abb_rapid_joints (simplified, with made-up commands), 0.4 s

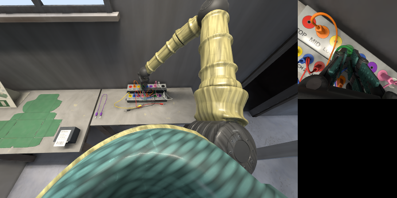R joints 117 40 24 110 68 35 -94, 725 -333 112, 30 -6 -95, -16 -99 1, 13. Torso joints 817. Base. Head -30 54. Camera 111 -37 835, 50 -30 -81, -51 -86 0
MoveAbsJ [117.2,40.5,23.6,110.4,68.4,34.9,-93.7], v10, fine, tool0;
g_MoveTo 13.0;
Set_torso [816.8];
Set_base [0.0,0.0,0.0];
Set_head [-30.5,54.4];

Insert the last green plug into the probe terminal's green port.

MoveAbsJ [117.2,40.4,23.7,110.0,70.6,34.7,-95.6], v10, fine, tool0;
g_MoveTo 23.1;
Set_head [-30.3,54.3];
